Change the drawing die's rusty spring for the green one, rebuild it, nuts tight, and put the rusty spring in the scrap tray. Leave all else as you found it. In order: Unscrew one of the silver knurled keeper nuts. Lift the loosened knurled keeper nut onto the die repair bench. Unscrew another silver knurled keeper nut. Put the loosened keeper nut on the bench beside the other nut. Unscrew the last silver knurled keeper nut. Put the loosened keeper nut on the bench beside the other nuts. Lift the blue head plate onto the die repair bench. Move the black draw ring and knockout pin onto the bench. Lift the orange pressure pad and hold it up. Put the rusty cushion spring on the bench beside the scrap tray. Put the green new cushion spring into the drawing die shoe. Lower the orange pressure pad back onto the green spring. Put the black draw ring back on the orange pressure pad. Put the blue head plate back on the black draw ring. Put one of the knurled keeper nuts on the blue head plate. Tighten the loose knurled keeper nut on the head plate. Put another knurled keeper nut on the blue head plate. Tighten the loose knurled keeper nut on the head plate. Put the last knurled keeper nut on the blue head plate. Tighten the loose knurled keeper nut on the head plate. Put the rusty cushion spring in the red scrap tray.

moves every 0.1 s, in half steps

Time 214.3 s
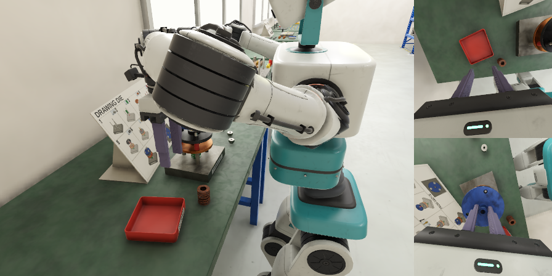C528 R483587458500600500564500423028e524525521 L473582384500600500535500594054e498514313

R500502500
hold
R501492499
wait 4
R501492499
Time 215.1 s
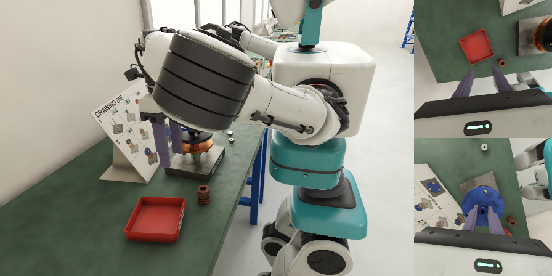C528 R483588458500600500563500423028e524526521 L473582384500600500535500594054e498514313

hold
hold
R500502500
R500510500
R501514499
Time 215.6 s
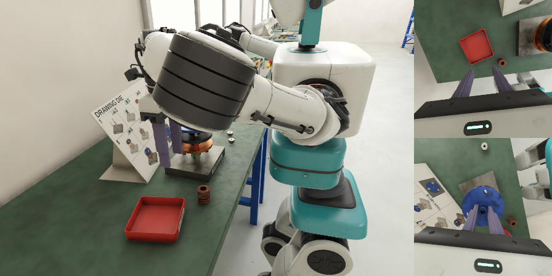C528 R483590458500600500563500423028e524527521 L473582384500600500535500594054e498514313

R501510499
R501506499
R501502499
R500500500
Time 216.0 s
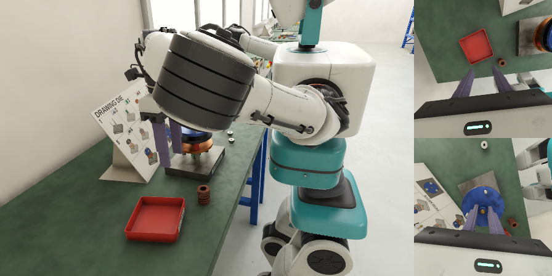C528 R483593458500600500563500423028e524528521 L473582384500600500535500594054e498514313

R500504500500500500514
R501502499
R501500499
hold
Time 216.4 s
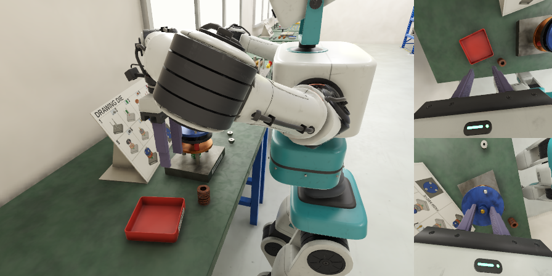C528 R483593458500600500563500423042e524528521 L474582384500600500535500594054e498514313

hold
hold
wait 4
R499502501
hold
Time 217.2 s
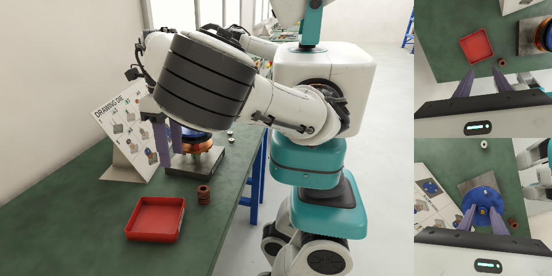C528 R483594458500600500563500423042e524529521 L474582384500600500535500594054e498514313

hold
hold
R500480500
R500462500
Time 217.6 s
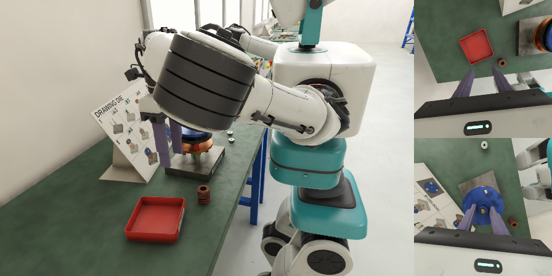C528 R483591458500600500563500423042e524528521 L474582384500600500535500594054e498514313

R503452500
R505452506
R523460525500498500500
R542470545500494500496
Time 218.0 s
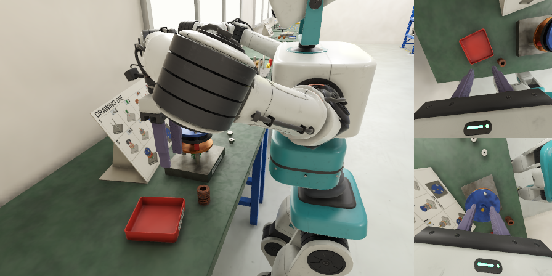C528 R486582462499600500564500423042e527524523 L473582384500600500535500594054e498514313

R560482561500488500500e558494558
R570490572500484500500
R574496576500482497500
R575504577500480497500
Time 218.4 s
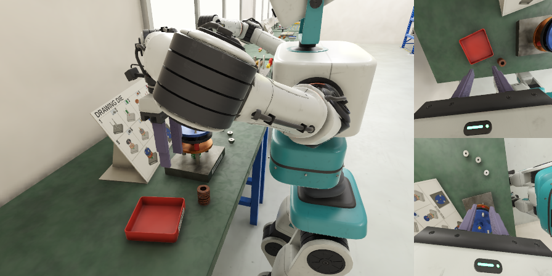C528 R501580478499600500573500432038e541525537 L474582384500600500535500594054e498514313

R573522574501480499500
R567540569501480499500
R558562558500480497500
R547580547500480497500
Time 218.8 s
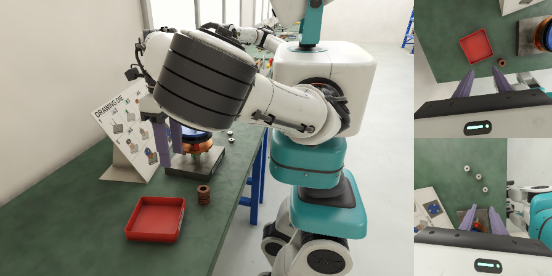C528 R514588491499600499582501442038e560534549 L474582384500600500535500594054e498514313

R534592536501480499500
R525598526501480499500e542536513
R517602515501482499500
R510600510500484500500
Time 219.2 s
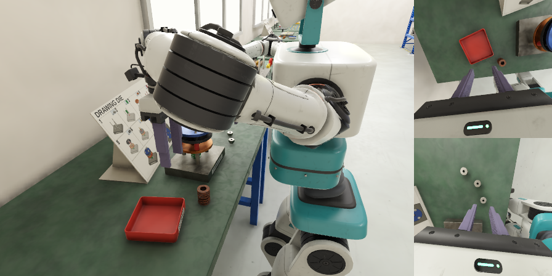C528 R520610497500600500589500455038e570543552 L474582384500600500535500594054e498514313

R505584506500490500500
R503562503500494500500
R500538500
R500520500
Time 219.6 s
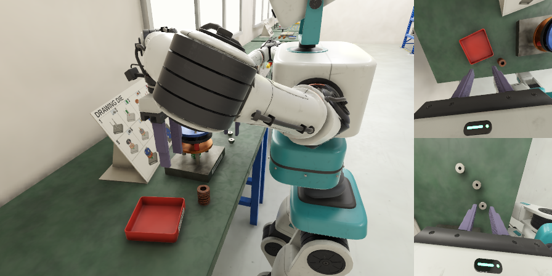C528 R520625497501600500592499461038e571548553 L474582384500600500535500594054e498514313

R500508500
hold
hold
R500510500
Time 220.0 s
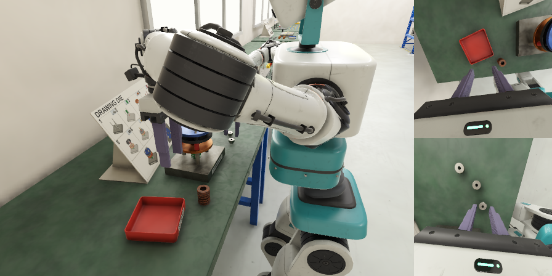C528 R520625498500600500592500460038e571549553 L474582384500600500535500594054e498514313

R499524501
R499532501
R500534500
R500528500
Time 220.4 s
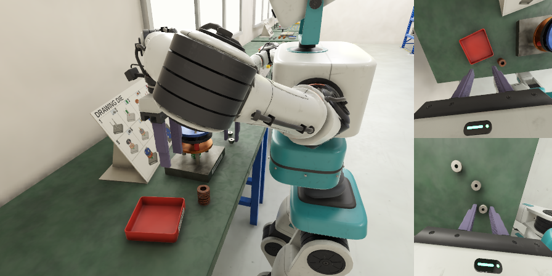C528 R520632498500600500592500460038e570551552 L474582384500600500535500594054e498514313

R500520500501502501462
R500510500
R500502500500500500500
R500500500
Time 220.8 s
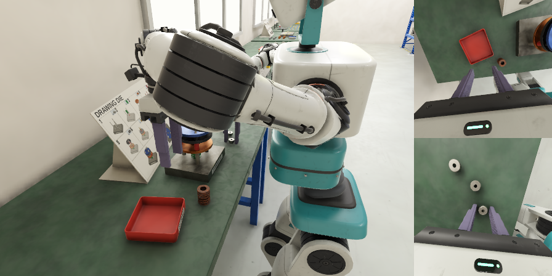C528 R520634498500600500592500460034e569552552 L474582384500600500535500594054e498514313

hold
hold
hold
hold
R500480500500498500500
